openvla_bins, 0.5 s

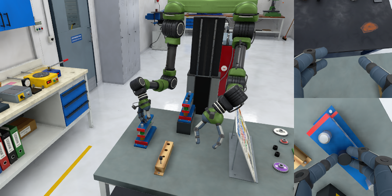R -17 140 1443, 0 89 46, -60 -37 71, 14, tips 0 -16 144, 12 14 146, -12 16 146. L 255 192 964, -26 96 -10, -88 -19 43, 54, tips 0 36 146, 12 -35 146, -12 -35 146. Base. Camera 1760, -1 -90 -43

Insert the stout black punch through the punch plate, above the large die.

128 132 130 128 128 128 0 128 126 129 128 129 128 128 129 129 128 128 128 128 128 128 110 128 128 128 128 128 128 128 128 128 128 128 128
